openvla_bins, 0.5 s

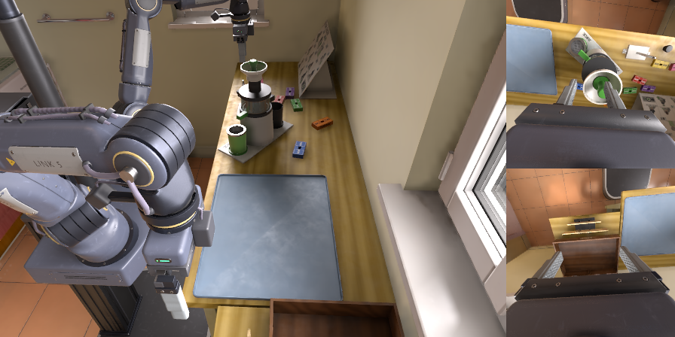R -92 147 498, 4 76 65, 7 -65 76, 110. L -37 -415 1274, 5 76 65, 5 -65 76, 52. Base. Camera 909, -5 -76 -65

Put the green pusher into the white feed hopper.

128 129 128 128 128 128 255 76 158 92 128 128 128 120 128 128 128
